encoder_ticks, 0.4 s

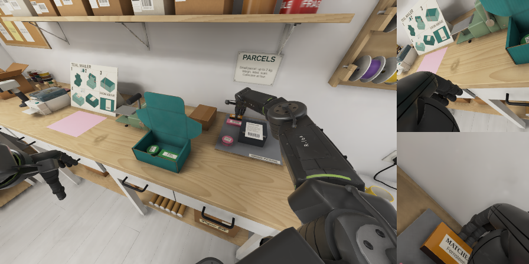R joints 92 43 -117 35 -93 46 -137, 671 -538 886, 0 0 -100, 75 -66 0, 33, tips 13 16 105, 17 61 105, 4 62 105, -11 61 102, -23 59 92. L joints 138 61 -123 136 76 -70 76, 436 197 1036, 0 0 -100, -100 0 0, 81, tips 13 10 103, 18 -89 104, 3 -90 105, -11 -90 102, -24 -88 86. Torso joints 666. Base. Head -24 40. Camera 131 -35 1346, 70 -31 -65, -41 -91 0
3093,2540,718,2447,994,2576,486,33,13,16,105,17,61,105,4,62,105,-11,61,102,-23,59,92,3614,2739,649,3591,2916,1253,2910,81,13,10,103,18,-89,104,3,-90,105,-11,-90,102,-24,-88,86,666,0,0,2048,1774,2504

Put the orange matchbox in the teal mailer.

3143,2556,716,2478,984,2616,485,18,13,34,100,17,50,103,4,56,104,-10,59,102,-23,57,92,3615,2740,649,3592,2916,1252,2910,81,13,10,103,18,-89,104,3,-90,105,-11,-90,102,-24,-88,86,666,0,0,2048,1776,2504
